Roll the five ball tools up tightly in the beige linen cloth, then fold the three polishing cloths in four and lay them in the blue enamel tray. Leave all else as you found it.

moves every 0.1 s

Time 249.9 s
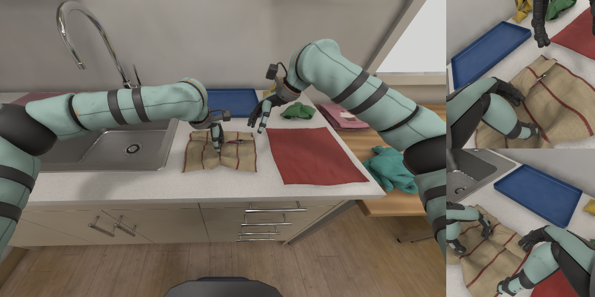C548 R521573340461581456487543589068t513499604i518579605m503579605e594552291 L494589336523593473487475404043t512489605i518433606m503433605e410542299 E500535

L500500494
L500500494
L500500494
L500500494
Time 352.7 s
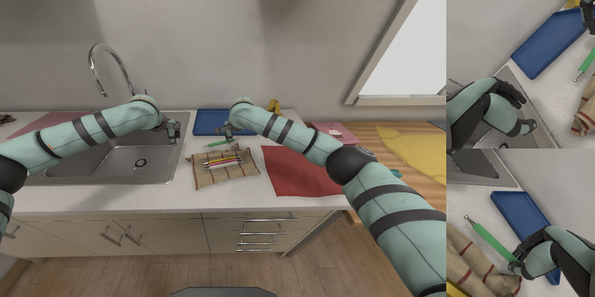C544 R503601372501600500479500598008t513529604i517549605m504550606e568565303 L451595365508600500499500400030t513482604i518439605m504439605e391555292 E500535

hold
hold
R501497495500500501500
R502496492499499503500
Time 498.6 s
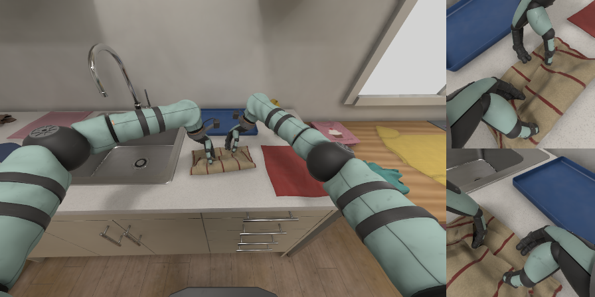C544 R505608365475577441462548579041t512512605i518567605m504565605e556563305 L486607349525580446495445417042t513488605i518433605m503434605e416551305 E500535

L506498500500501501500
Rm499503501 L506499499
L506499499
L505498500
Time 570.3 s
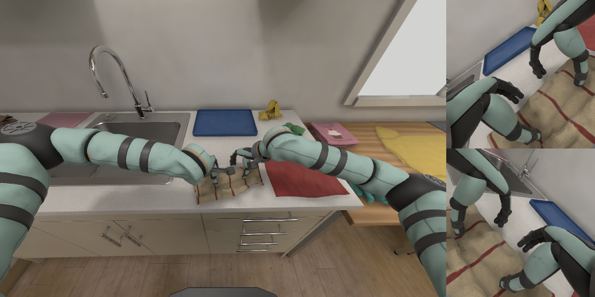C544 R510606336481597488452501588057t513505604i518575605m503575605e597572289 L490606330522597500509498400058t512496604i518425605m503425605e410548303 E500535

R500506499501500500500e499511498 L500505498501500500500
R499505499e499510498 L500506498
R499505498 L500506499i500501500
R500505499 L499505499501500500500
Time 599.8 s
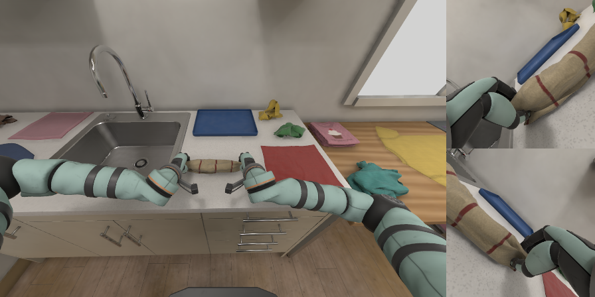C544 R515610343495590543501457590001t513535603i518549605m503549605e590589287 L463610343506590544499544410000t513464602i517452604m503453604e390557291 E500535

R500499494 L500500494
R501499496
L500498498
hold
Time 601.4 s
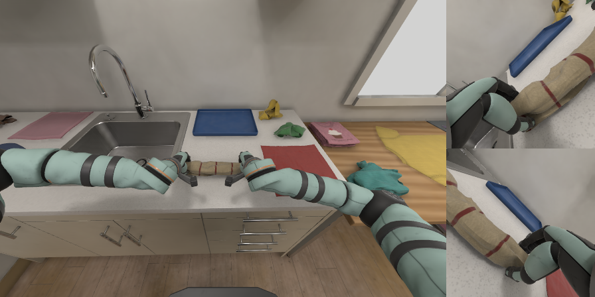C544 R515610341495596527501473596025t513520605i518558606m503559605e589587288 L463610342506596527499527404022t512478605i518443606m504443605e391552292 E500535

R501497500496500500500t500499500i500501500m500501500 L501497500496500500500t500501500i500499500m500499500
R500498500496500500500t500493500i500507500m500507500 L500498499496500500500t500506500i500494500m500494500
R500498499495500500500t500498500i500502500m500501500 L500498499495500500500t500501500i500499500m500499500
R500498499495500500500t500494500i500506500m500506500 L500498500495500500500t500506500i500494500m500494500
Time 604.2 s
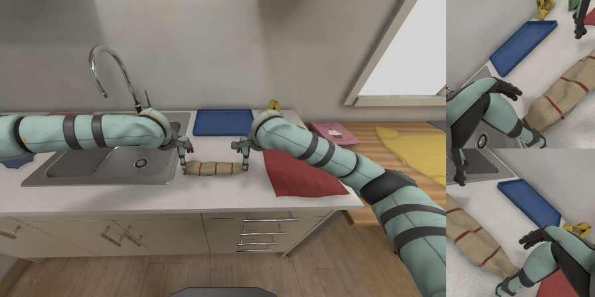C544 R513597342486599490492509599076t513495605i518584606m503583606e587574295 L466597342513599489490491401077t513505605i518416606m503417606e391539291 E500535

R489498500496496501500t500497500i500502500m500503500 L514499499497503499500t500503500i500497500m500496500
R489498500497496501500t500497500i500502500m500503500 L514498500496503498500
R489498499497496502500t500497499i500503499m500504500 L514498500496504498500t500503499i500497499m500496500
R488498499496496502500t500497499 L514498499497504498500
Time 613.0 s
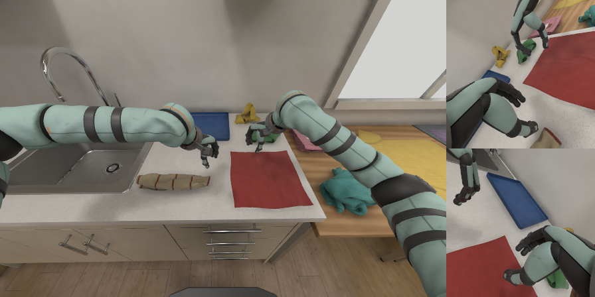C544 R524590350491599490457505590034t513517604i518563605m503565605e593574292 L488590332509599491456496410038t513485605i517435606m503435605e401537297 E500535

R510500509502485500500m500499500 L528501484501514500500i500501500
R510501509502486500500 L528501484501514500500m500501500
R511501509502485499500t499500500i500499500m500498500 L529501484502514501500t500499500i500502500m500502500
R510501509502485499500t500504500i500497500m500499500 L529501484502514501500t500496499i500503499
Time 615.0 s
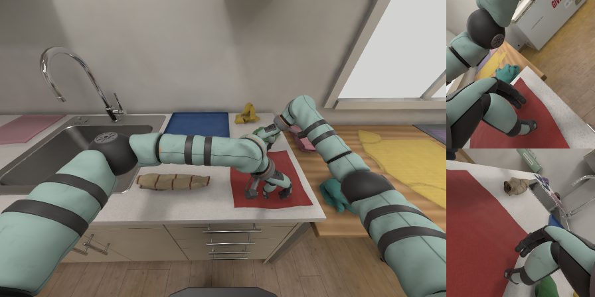C544 R536606362497600499400497500032t513517605i518562605m503562605e579578296 L536606309502600500400502499031t513483604i518439605m504439605e438557307 E500535

R499500498501498499500 L502500498
hold
hold
R499498499500500500500
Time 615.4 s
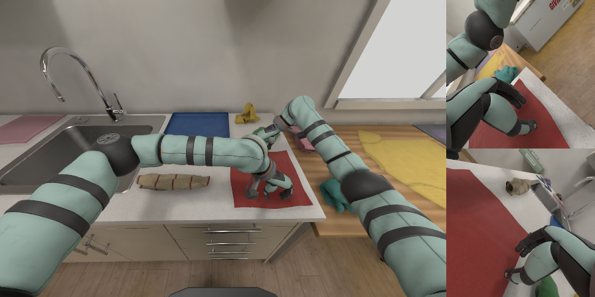C544 R536606362497600500400497499032t513517605i518562605m503562605e579578296 L536606310503600500400503500031t513483604i518439605m504439605e439558307 E500535

hold
hold
L498498499
hold
hold
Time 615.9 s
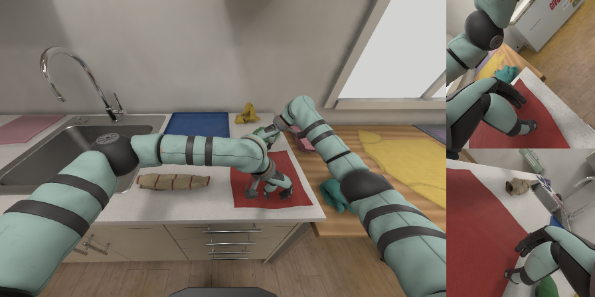C544 R536606362497600500400497499032t513517605i518562605m503562605e579578297 L536606310503600500400503499031t513483604i518439605m504439605e439558307 E500535

hold
R499502498 L499502499
R499505498 L499506499
R500507497 L499507499
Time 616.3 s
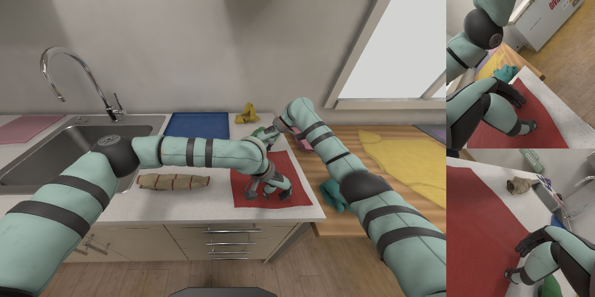C544 R536608361497600500400497499032t513517605i518562605m503562605e579579296 L536608310503600500400503499031t513483604i518439605m504439605e439559307 E500535

R500507497 L499507499
R499505498 L499506498
R499503498 L499504498
R499503498 L499503499
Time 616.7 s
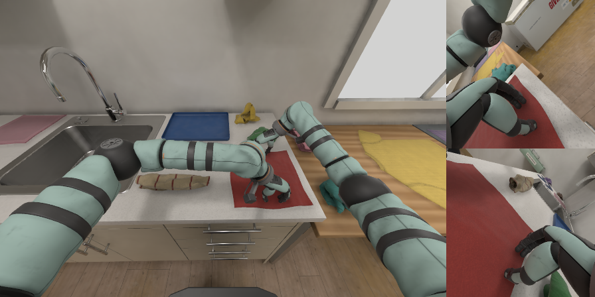C544 R536611361497600500400497499032t513517605i518562605m503562605e579581295 L536611310503600500400503500031t513483604i518439605m504439605e439561307 E500535

R499503499 L500503499
R499502499 L500502499
R499501499 L499501499
R499502499 L499501499
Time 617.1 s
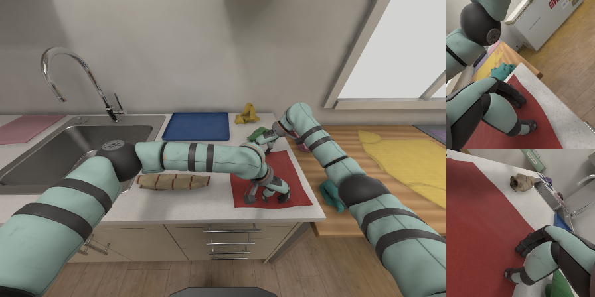C544 R536612362497600500400497499032t513517605i518562605m503562605e579581296 L536612310503600500400503499031t512482604i518439605m504439605e439562307 E500535

L499502499
R499503499
hold
Rt500503500i500497500m500498500 Lt501498500i500502500m500502500
Rt500504499m500499500 Lt501496500i500503500m500501500
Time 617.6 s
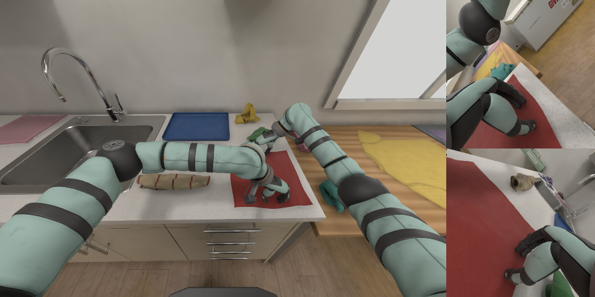C544 R536612362498600500400498499031t513517604i518560605m503561605e579581296 L536612310502600500400502499029t512482604i518440605m504440605e439562307 E500535

Rt501511498i500493499m500497500 Lt502488498i500507499m500504499
Rt500502500i500499500m500500501 Lt502481495i500511497m500506498
Rt501507499i500495499m500498500 Lt502485496
Rt501512498i500491498m500495499 Lt501495499i500504499m500503500
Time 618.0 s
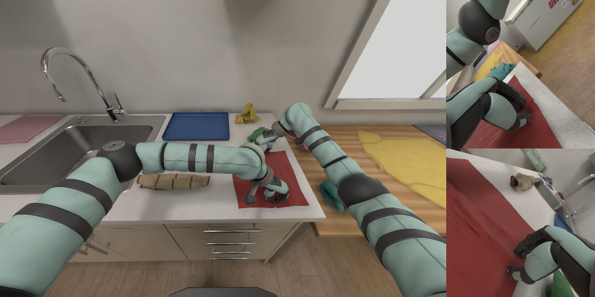C544 R536612362498600500400498499020t513524603i518555605m504558605e578581296 L536613310503600500400503499005t514466601i517450603m504445603e439563307 E500535

Rt501509498i500493498m500496499 Lt500503502i500499501
Rt500503500i500497500 Lt499506502i500497501
Rt500498501i500501501 Lt499505502i500497502m500500501
Rt499497501m500500501 Lt499505502
Rt499495502i500504501m500501501 Lt499506502i500497501m500499501
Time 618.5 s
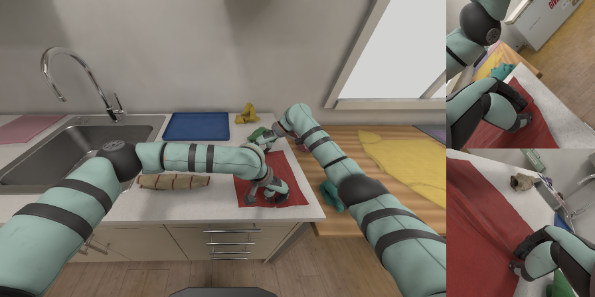C544 R536612362497600500400497499009t514530602i517550604m504555604e579582296 L536612310503600500400503499010t513470603i517449604m504446604e439563307 E500535

Rt499494502m500502501 Lt499506502i500497501m500500501
Rt500499501i500500501m500501501 Lt500507502i500497501
Rt500504499i500496499m500499500 Li500497501
Rt500503499i500496499 L499501500t500507501
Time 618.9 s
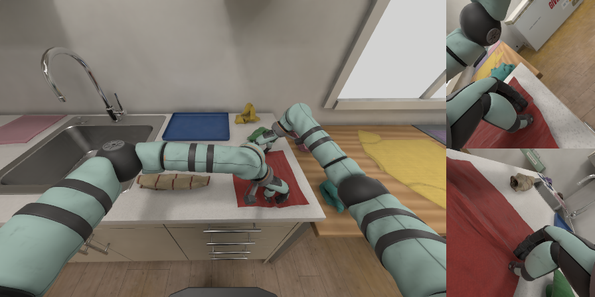C544 R536612362497600500400497499011t513530603i517551605m504555605e579582296 L536612310503600500400503499014t513473604i517446605m504446605e439563307 E500535

Rt501508498i500494498m500497499 Lt500501500i500501500m500501500
Rt501509497i500494498m500496499 Lt500494499i500505499m500503499
Rt501508497i500494498 Lt501489497i500508498m500504498
Rt500506498i500495499 Lt501486496i500509497m500504498
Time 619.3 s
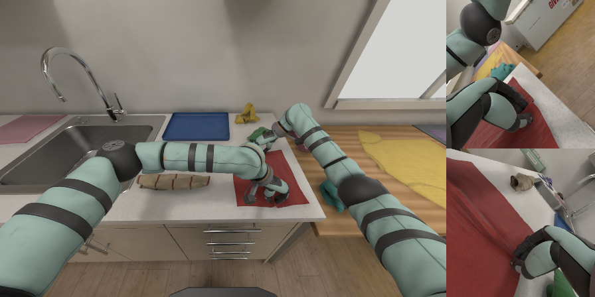C544 R536612362497600500400497499002t514535602i518547603m504551603e579582296 L536612310503600500400503499007t513469603i517450604m504448604e439563307 E500535

Rt501513495i499491497m500497499 Lt502483493i500511496m500506498
Rt501515494i499489496m500496499
Rt502518492i499487495m500495499 Lt502484492i499511495m500506498
Rt503521489i499484493m500493498 Lt502479489i499514494m500508497
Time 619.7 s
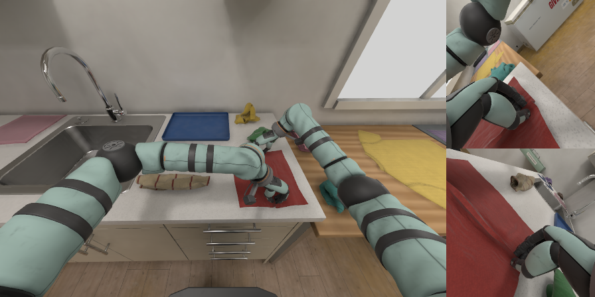C544 R536612361497600500400497499000t513535602i517547604m503549603e579582296 L536612310503600500400503499000t514464602i518453603m503451604e439563307 E500535

Rt503522488 Li499515493
Rt503523488i498483492m500493497 Lt503478489i499516493m501508497
Lt502478488m501508497
hold
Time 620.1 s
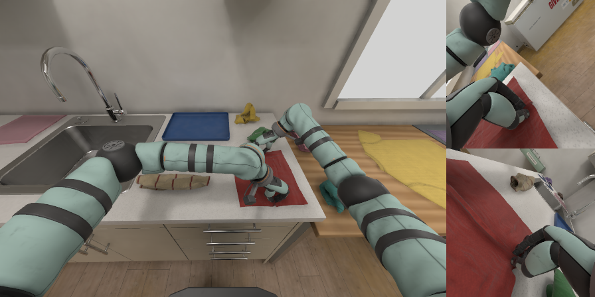C544 R536612361497600500400497499000t514537602i519546604m503546603e579582296 L536612310503600500400503499000t512463602i514453604m504452604e439563307 E500535

Rt502523488i497482492m501495498 Lt504477488i503517493m500508497
Lm500508496
Rt503523487 Li502517492m500509496
Rt503524487i497481491m501494497 Lt504476487i501518492
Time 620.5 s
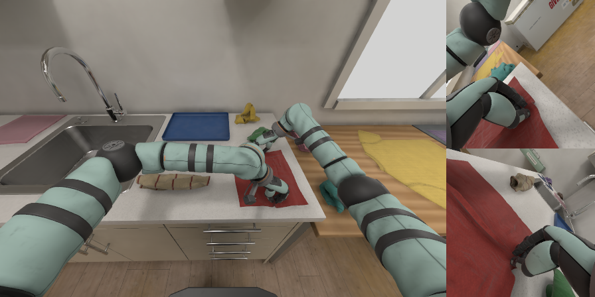C544 R536612362497600500400497499000t514537602i519546604m504546603e579582296 L536612310503600500400503499000t514463602i518453604m503453604e439563307 E500535

hold
hold
Rt502525486m500493497 Li499518491m501509496
R500501499
R500499499 L499498500
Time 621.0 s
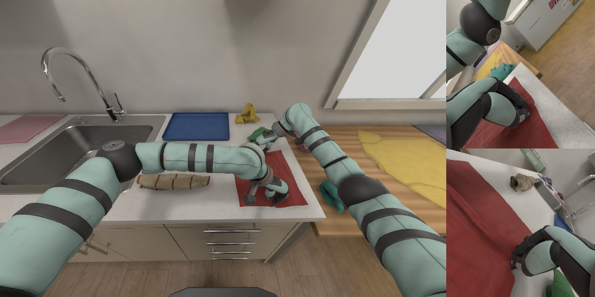C544 R536612361497600500400497499000t514536603i519546605m504545604e579582296 L536612310503600500400503499000t514463602i517453604m503453604e439563307 E500535

R500497499 L499496500t503475486
R500495499i497480490 L500494499i499519491
R499493498t503526486 L500492499m501509495
R499492498 L499492498
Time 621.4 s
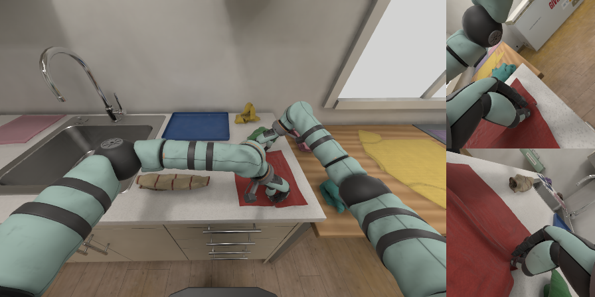C544 R536610361497600500400497499000t514537603i518546605m504544603e579581295 L536610310503600500400503499000t514463602i518453605m503454604e439561307 E500535

R499491498m500494497 L499492498
R500489499t503526485i498479489 L500490499
R500487499 L500487499
R501486499 L500486498
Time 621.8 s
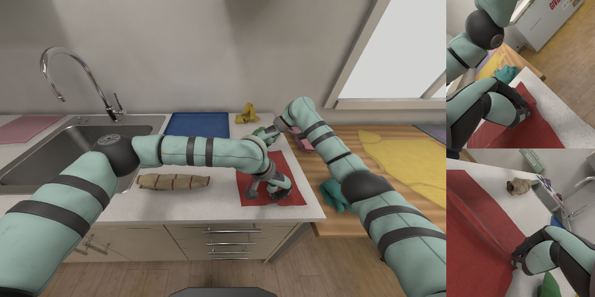C544 R536607361497600500400497499000t513537603i518546605m503544603e580579296 L536606310503600500400503499000t514463602i518453605m503454604e439559307 E500535

R501485499m501494497 L501486498
R500485498 L501486499
R500485498 L500486499
R501486499 L500486499
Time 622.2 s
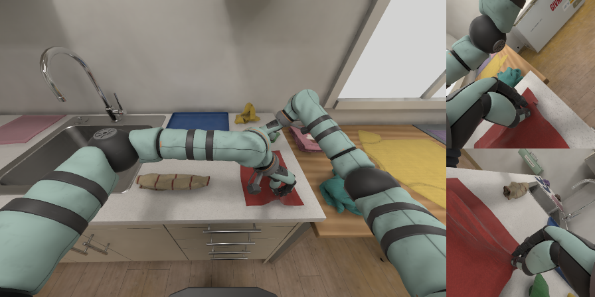C544 R537600361497600500400497499000t513537603i517546605m503544603e581576297 L537600310503600500400503499000t514463602i518453605m503454604e440555307 E500535

R501486499 L501486498
R501486499 L501486498
R500485499 L501485499
R502485499 L501485499
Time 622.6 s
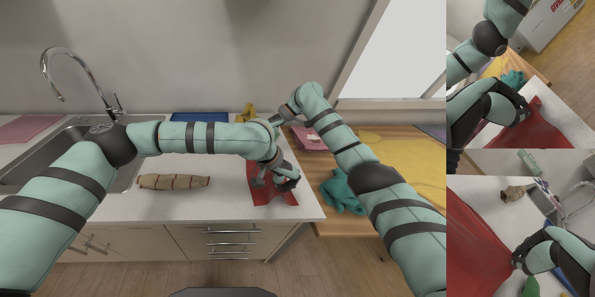C544 R537594361497600500400497499000t513537603i517546605m503544603e581573298 L538594309503600500400503499000t514463602i518453605m503454604e440551307 E500535

R504484499 L502485499
R504483499 L504484498
R504484498 L504484498
R504485498 L503484498
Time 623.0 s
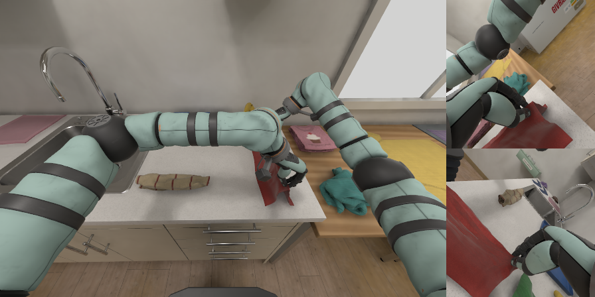C544 R540588361497600500400497499000t513537603i517546605m503544603e582569298 L540588309503600500400503499000t514463602i518453605m503454604e442547307 E500535

R503484499 L503484499
R503484499 L504484499
R504484499 L504484498
R504484499 L503485498
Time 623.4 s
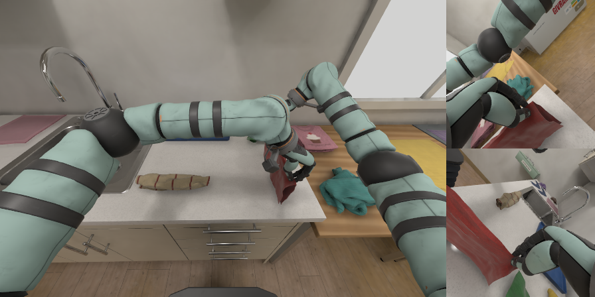C544 R542581361497600500400497499000t513537603i517546605m503544603e583564299 L542581309503600500400503499000t514463602i518453605m503454604e444543307 E500535

R504485498 L503485499
R502490498 L501490498
R500496499
hold
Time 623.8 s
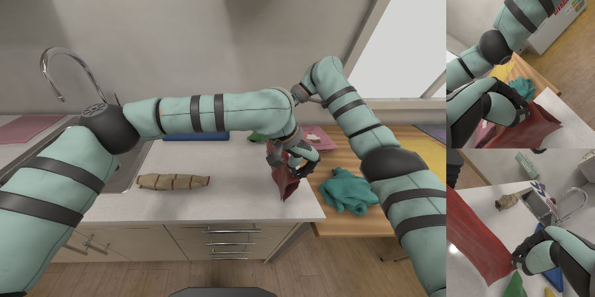C544 R543578361497600500400497499000t513537603i517546605m503544603e583562299 L543578309503600500400503499000t514463602i518453605m503454604e445541306 E500535

L499499499
hold
hold
hold
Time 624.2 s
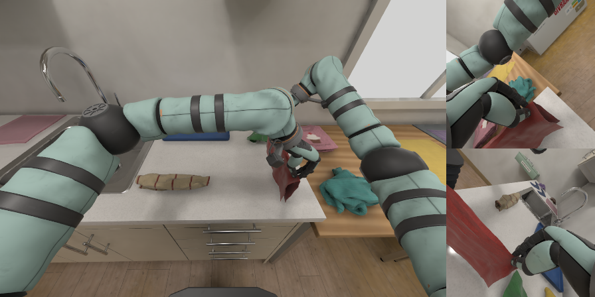C544 R543578361497600500400497499000t513537603i517546605m503544603e583562299 L543578309503600500400503499000t514463602i518453605m503454604e446541306 E500535

hold
hold
hold
hold
